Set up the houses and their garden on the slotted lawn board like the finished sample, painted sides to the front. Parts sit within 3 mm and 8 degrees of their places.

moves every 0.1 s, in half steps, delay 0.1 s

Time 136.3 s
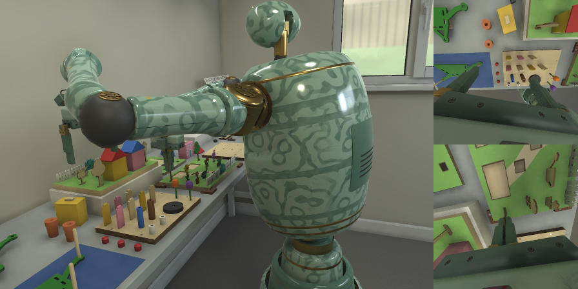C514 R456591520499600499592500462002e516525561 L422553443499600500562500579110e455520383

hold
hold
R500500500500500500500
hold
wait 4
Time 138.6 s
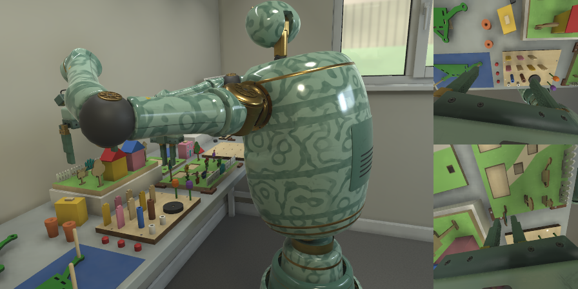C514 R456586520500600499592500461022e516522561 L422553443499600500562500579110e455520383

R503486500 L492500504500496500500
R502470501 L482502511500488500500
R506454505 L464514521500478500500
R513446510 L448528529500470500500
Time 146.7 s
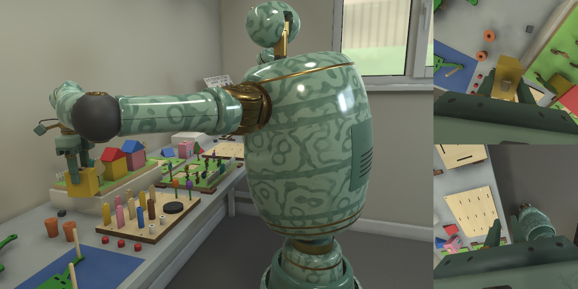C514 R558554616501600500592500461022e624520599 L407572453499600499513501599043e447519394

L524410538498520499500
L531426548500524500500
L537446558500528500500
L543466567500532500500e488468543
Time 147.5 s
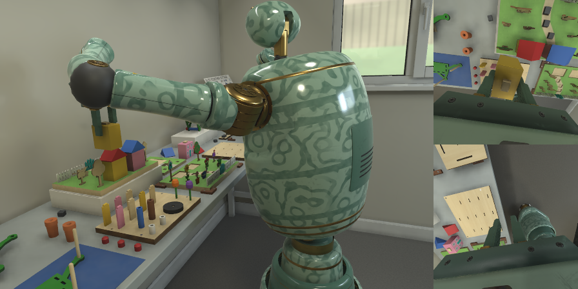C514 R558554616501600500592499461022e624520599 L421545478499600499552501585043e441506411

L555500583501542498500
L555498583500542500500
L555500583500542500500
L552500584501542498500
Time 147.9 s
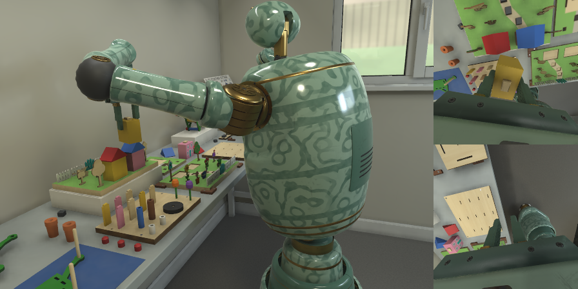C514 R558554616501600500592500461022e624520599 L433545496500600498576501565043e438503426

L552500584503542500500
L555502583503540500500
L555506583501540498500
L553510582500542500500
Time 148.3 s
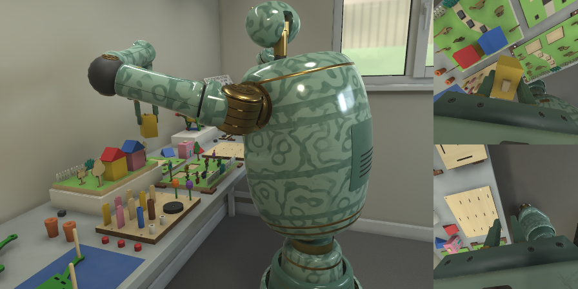C514 R558554616501600500592499461022e624520599 L444546514500600499592501539043e439503444

L553512582502542501500e517524588
L552518581503542500500
L552524581501540498500
L549532579502538501500
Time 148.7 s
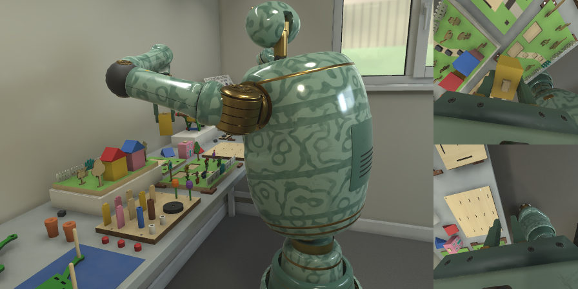C514 R558554617501600500592499461022e624520599 L455549532500600499600500508043e442507463

L548540576502538501500
L544550568503536500500
L539558562503532500500
L532566554503526500500
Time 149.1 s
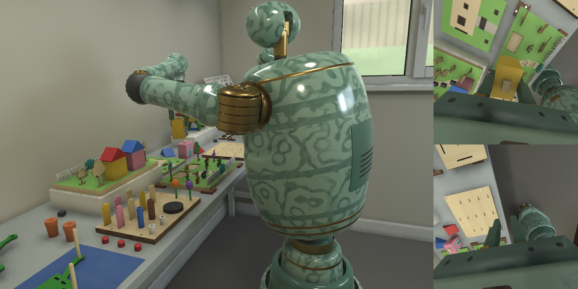C514 R558554617501600500592500461022e624520599 L465557549500600499598500480043e450515480

L527574545502522501500
L520578533502516501500
L513578520502510501500
L507570510500506500500
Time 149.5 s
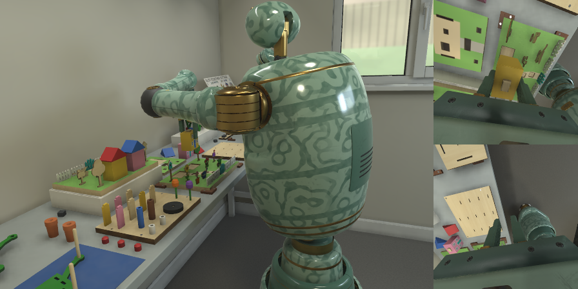C514 R558554617501600500592500461022e624520599 L471573559500600499593500464043e456527489

L501558506
L500542503
L500528500502500501500e504528498
L501516498
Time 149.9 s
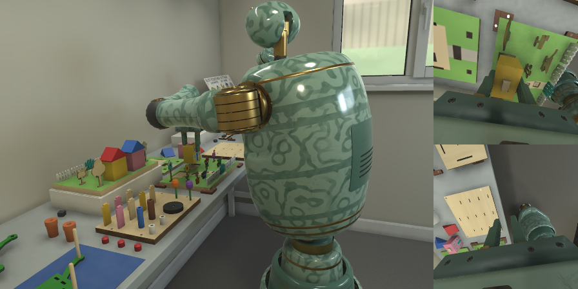C514 R558554617500600500592500461022e624520599 L472586561500600499592500461043e459535490

L501508498
hold
L498500499
hold
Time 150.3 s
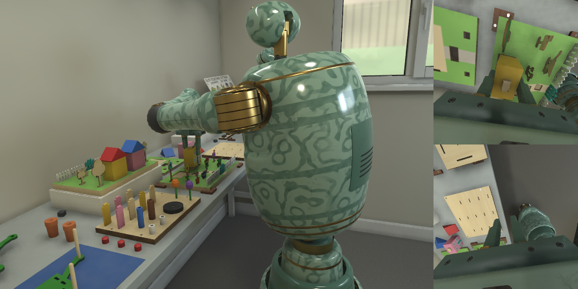C514 R558554617500600500592500461022e624520599 L472589561499600499592500461043e459538490

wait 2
L498500499
L494500498
hold
L498500499
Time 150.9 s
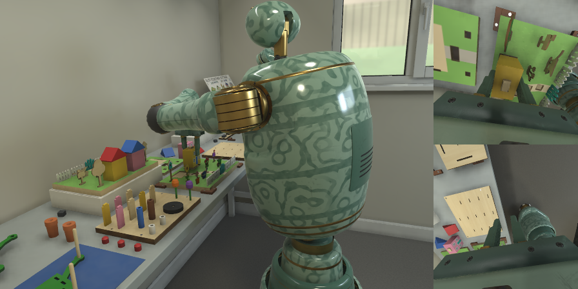C514 R558554617500600500592500461022e624520599 L471589560499600499592500461043e459538490

hold
L501500498
hold
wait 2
L500500500499500502500
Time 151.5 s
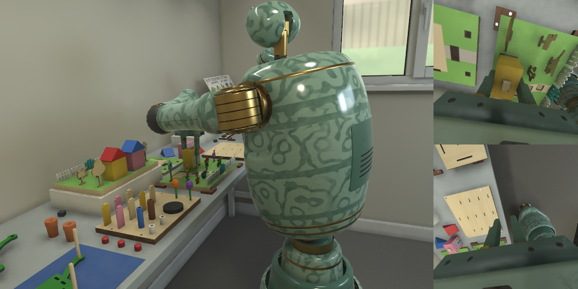C514 R558554617500600500592500461022e624520599 L471589560499600499592500461043e459538490

L500504500
L503506500
L501508498
L501508498
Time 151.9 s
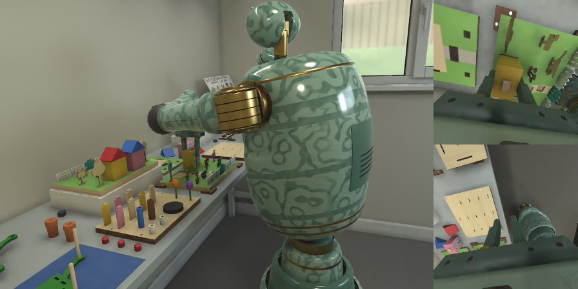C514 R558554617500600500592500461022e624520599 L472590561499600499592501461043e459539490

L501508498
hold
hold
L500498500
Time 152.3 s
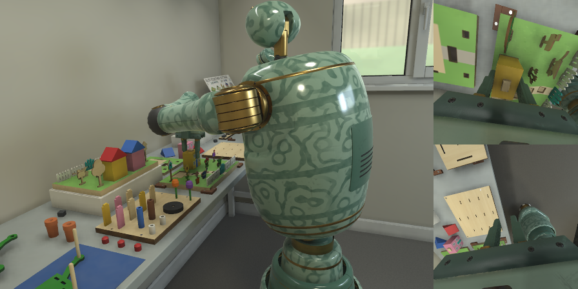C514 R558554616500600500592500461022e624520599 L472592560498600499592501461043e459540490

hold
hold
hold
L501500498500500500516
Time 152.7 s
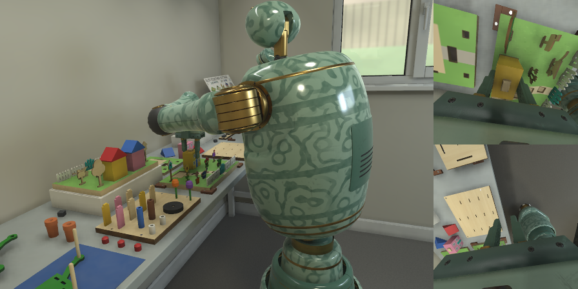C514 R558554617500600500592500461022e624520599 L471592561499600499592501461043e459540490

hold
L501498498
L500490500
L498478499
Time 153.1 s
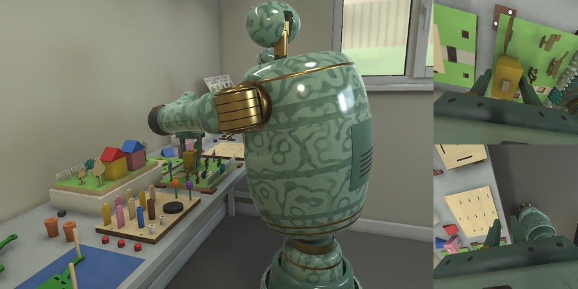C514 R558554617500600500592500461022e624520599 L472591560499600499592501461059e459540490

L500454497
L498428496
L490418490
L482422481500498500500
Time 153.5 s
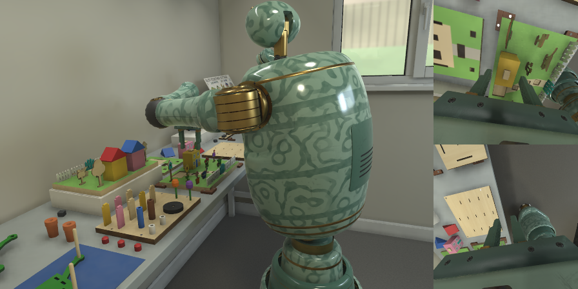C514 R558554617500600500592500461022e624520599 L471580560499600499592501461059e458534490

L467430468
L453438455500496500500
L441446441500494500500
L433454433500492500500
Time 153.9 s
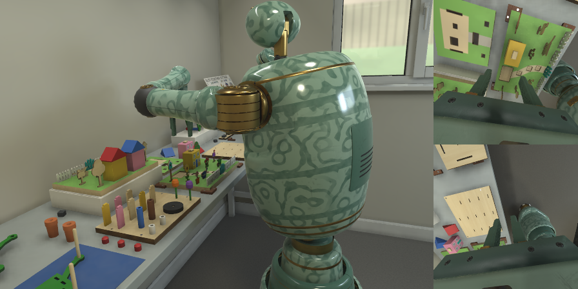C514 R558554617500600500592500461022e624520599 L463566552498600500593501463059e452524484

L427466428498492499500
L422474424498492499500
L420480423500492500500
L421484421500492500500e468502426
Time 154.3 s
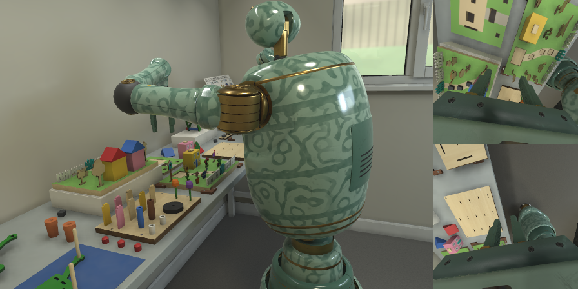C514 R558554617500600500592500461022e624520599 L447559537499600500595501469059e443519469

L421490421497492500500
L422494424497492500500
L420494423500490500500
L421496421500490500500
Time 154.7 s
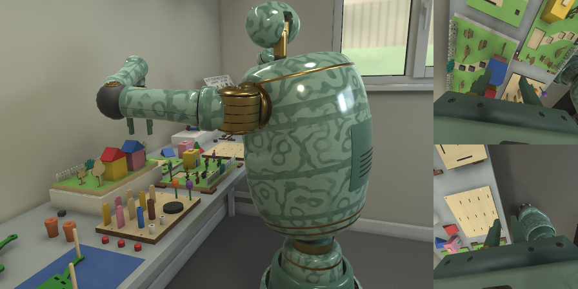C514 R558554617500600500592500461022e624520599 L431557520499600499597501475059e437519452

L421496421500492500500
L422496424499492502500
L422498424499492502500
L422500424500492500500
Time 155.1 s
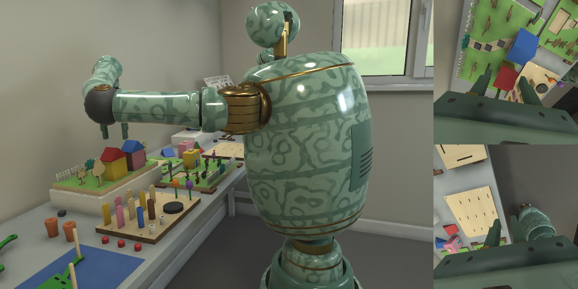C514 R558554616500600500592500461022e624520599 L414556503499600499598501481059e435520438

L420502423500492500500e499516464
L422508424499492502500
L428520426499492502500
L430532430499492502500
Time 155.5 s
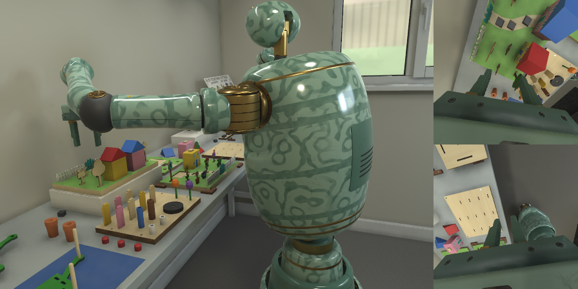C514 R558554616500600500592500461022e624520599 L397557487499600499599501487059e435523430

L437546438500492500500
L447560448500494500500
L457574458499496502500
L467586468500496503500
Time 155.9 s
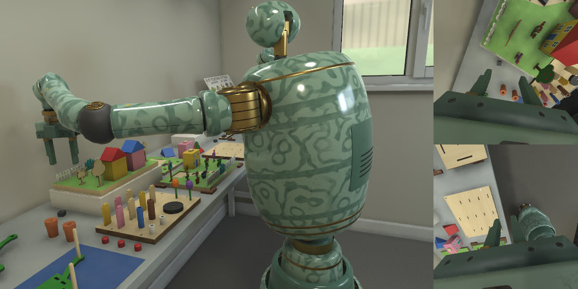C514 R558554616500600500592500461022e624520599 L384568474500600499600500492059e435528426

L477588478
L485582486
L494568495
L498552499
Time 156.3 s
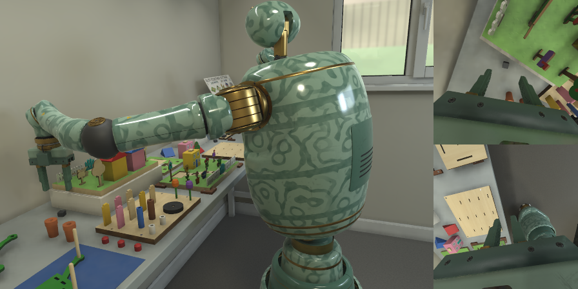C514 R558554616500600500592500461022e624520599 L380586469500600499600500493059e436537425

L501538498
L501526498
L500514500
L500506500
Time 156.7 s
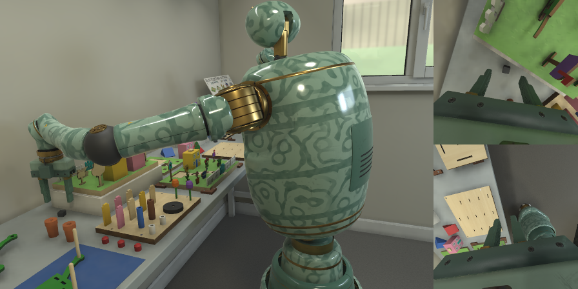C514 R558554616500600500592500461022e624520599 L380594469499600499600501493059e437541425

hold
hold
L503510500500502500485
L504522498
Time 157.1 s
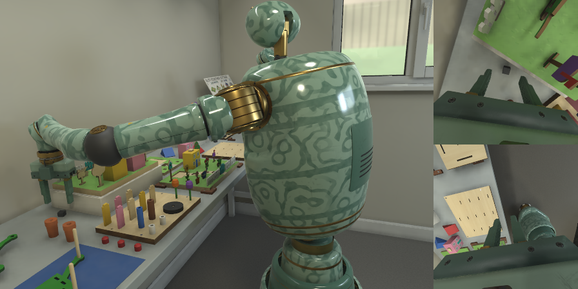C514 R558554616500600500592500461022e624520599 L380595469499600499600501493059e437542425

L504530498500502500500
L503530500500502500500
L502524501
L500518500
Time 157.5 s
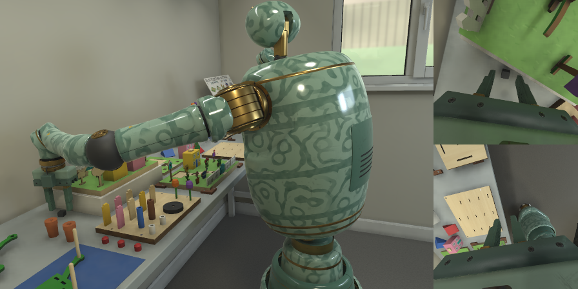C514 R558554616500600500592500461022e624520599 L380601469499600499600501491044e438544425

L501510498
L501504498
hold
hold
L500500500500500500464
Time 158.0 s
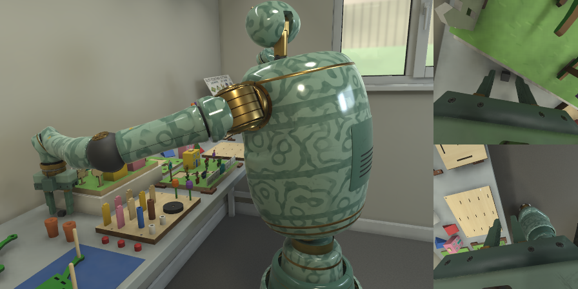C514 R558554616500600500592500461022e624520599 L380603469499600499600501491044e438545425

hold
hold
hold
L501496498
L501484498
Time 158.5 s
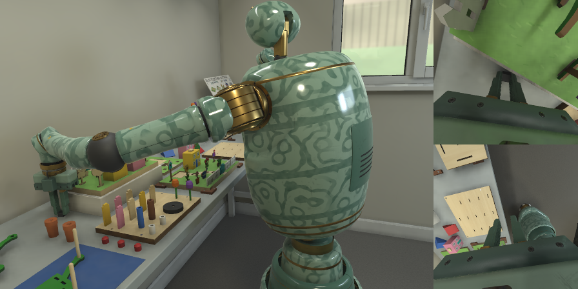C514 R558554616500600500592500461022e624520599 L380603469499600499600501491017e438545425

L500468500
L502442501
L503418502
L508400503500502500500
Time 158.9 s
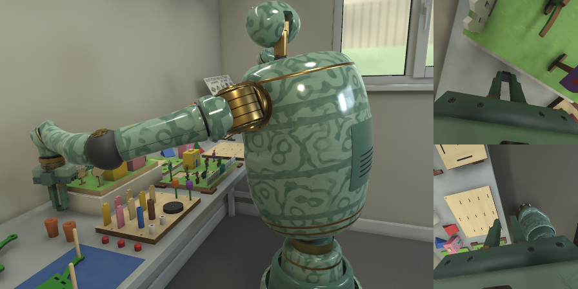C514 R558554616501600500592499461022e624520599 L380597469499600499600501491017e437543424

L514396508
L524400515498502499500
L532408521498502499500
L541416528498504499500
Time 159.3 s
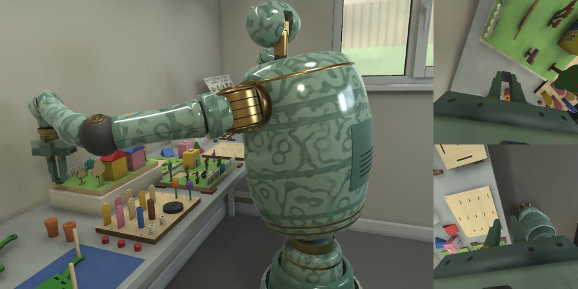C514 R558554616501600500592500461022e624520599 L382578471499600499600501490017e436534423

L549424534501506498500
L560436540501506498500
L567448545500506497500
L576460552500506497500
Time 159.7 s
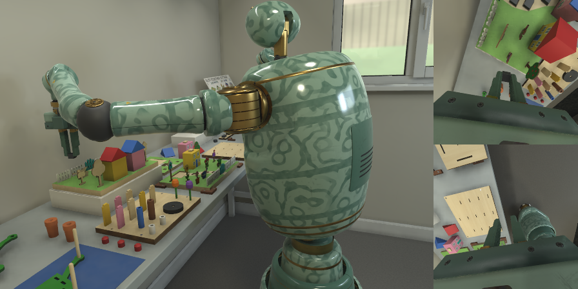C514 R558554616501600500592499461022e624520599 L393559478499600499599501487017e436526424

L584468558501508498500
L589478561500508500500
L591488563500508497500
L592498564500508497500
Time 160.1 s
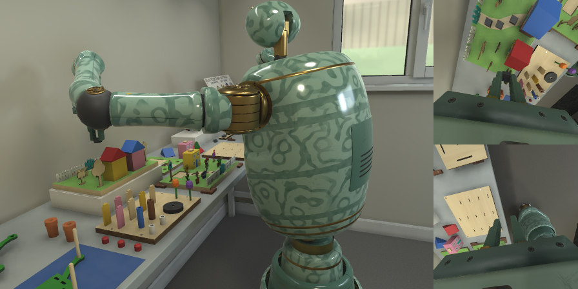C514 R558554616501600500592499461022e624520599 L410552490498600499598502481017e435520427

L595504563501510498500
L593508562501510498500
L592512564501508498500
L592518564501508498500
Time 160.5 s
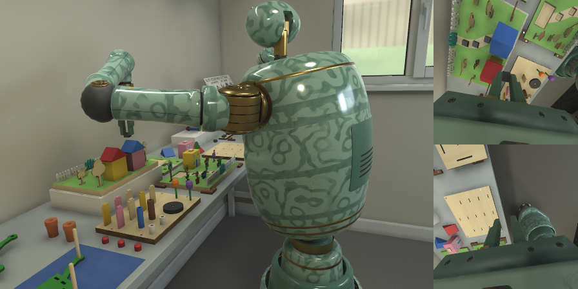C514 R558554616501600500592499461022e624520599 L429553504499600499597501475017e435517435

L591522563501508498500e505510564
L590526560501508498500e508516566
L587532557500508500500e511518568
L585540556500508500500
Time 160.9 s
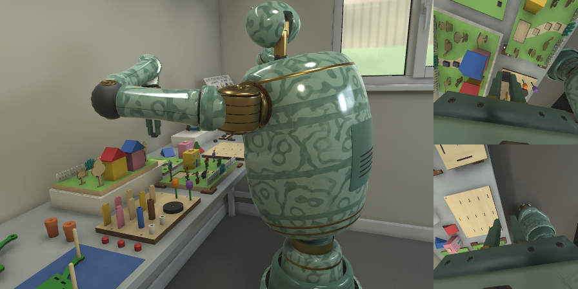C514 R558554617501600500592499461022e624520599 L448557518499600499595501469017e436518449

L579550554501508498500
L573558549503508500500
L565566543503506500500
L554574535501504498500
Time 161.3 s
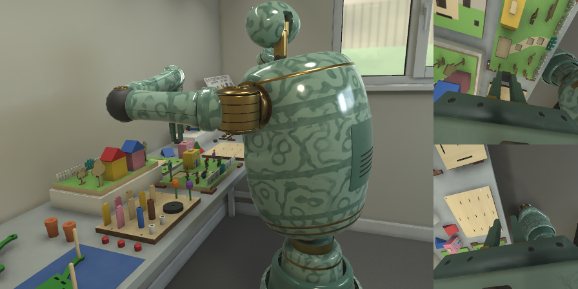C514 R558554617501600500592499461022e624520599 L465568529499600499593501464017e440524463

L543580529501504498500e522566534
L530580520e519568522
L517576510e516562509
L509564504e510550503
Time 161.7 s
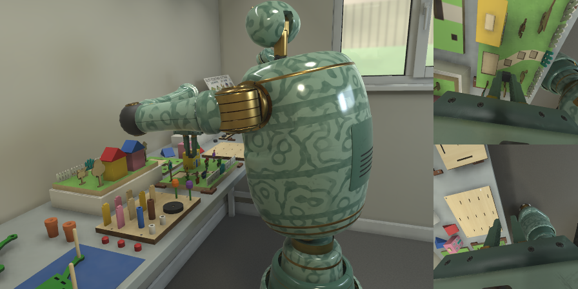C514 R558554617500600500592500461022e624520599 L475584536500600499592500461017e445536471

L503548502e508538499
L502532501
L501522498
L501512498
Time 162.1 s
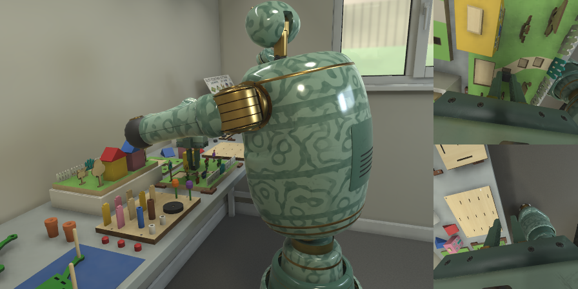C514 R558554617500600500592500461022e624520599 L476596537500600500592500461017e447545472

L498506499
hold
hold
hold
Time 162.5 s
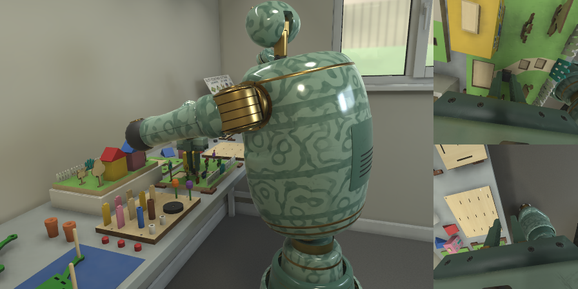C514 R558554616500600500592500461022e624520599 L476597537500600500592500461017e447546471

L501500498
L501504498
L501506498
L501508498
L501510498
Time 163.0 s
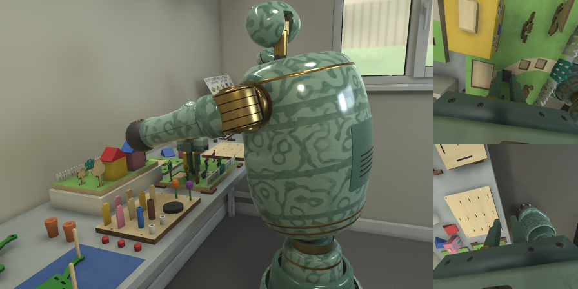C514 R558554617500600500592500461022e624520599 L476598537500600500592500461017e447547471

L500510500
L500508500
hold
hold
